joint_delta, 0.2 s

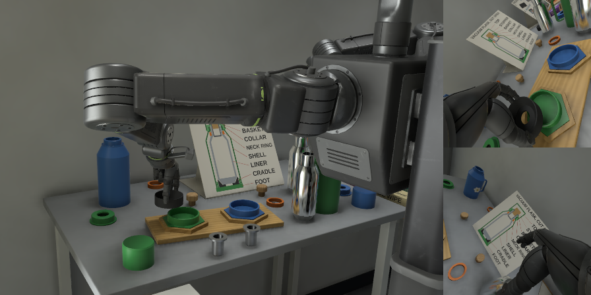R joints 130 61 -124 131 73 -59 64, 462 -191 262, -1 0 -100, 98 19 -1, 81, tips 12 -11 103, 20 89 104, 5 90 106, -8 34 56, -18 33 50. L joints 100 68 -122 117 77 -32 8, 466 226 101, 0 1 -100, -71 71 1, 64, tips 12 -1 105, 20 -78 105, 5 -79 105, -9 -33 48, -18 -34 43. Torso joints 685. Base. Camera -421 786 501, 75 -61 -26, -62 -78 3

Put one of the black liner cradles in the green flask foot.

R500500500501500500501500t500500500i500500500m500500500r500500500l500500500 L456462512527374507641485t501483500i499511500m500507500r500499499l500500500
